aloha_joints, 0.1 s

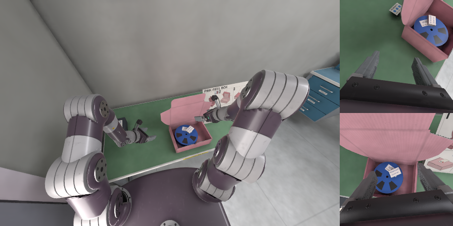R joints 39 8 16 128 86 34 44, 411 -314 263, 62 22 -76, 34 -94 0, 94. L joints -5 25 33 120 129 44 3, 421 35 146, 42 -58 -70, -81 -59 0, 77. Torso joints 807. Base. Head -12 50. Camera 16 -18 819, 63 -13 -77, -21 -98 0
[-0.087, 0.433, 0.571, 2.089, 2.252, 0.769, 0.058, 0.82, 0.682, 0.142, 0.283, 2.240, 1.496, 0.594, 0.763, 1.00, 0.807, 0.000, 0.000, 0.000, -0.210, 0.872]

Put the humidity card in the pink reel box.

[-0.030, 0.582, 0.457, 1.922, 1.984, 0.745, 0.219, 0.82, 0.682, 0.143, 0.283, 2.240, 1.495, 0.595, 0.764, 1.00, 0.807, 0.000, 0.000, 0.000, -0.208, 0.873]
